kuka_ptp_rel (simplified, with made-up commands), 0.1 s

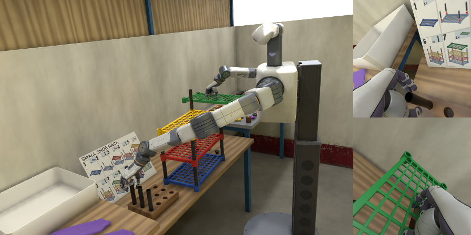R joints -5 82 11 119 59 -72 46, 481 -450 353, 0 0 -100, 96 -28 0, 33, tips 16 13 124, 16 76 125, 6 45 62, -10 43 56, -22 42 51. L joints 74 43 -102 54 59 -40 62, 706 447 139, 0 -1 -100, -88 -48 0, 35, tips 15 -22 124, 24 -71 126, 7 -72 125, -10 -40 66, -21 -39 60. Torso joints 707. Base. Camera 50 1474 848, 33 -89 -30, -94 -32 -10

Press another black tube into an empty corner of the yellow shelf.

R: PTP_REL {A1 0.04, A2 0.05, A3 -0.08, A4 -0.01, A5 0.01, A6 0.04, A7 0.03}
R: GRIP(17.8)
L: PTP_REL {A1 -0.06, A2 0.02, A3 0.00, A4 -0.01, A5 -0.03, A6 0.06, A7 0.03}
L: GRIP(27.0)
L: SET_thumb({thumb_x -0.1, thumb_y -2.5, thumb_z 0.0})
L: SET_index({index_x 0.0, index_y 3.0, index_z 0.0})
L: SET_middle({middle_x 0.0, middle_y 2.5, middle_z 0.0})
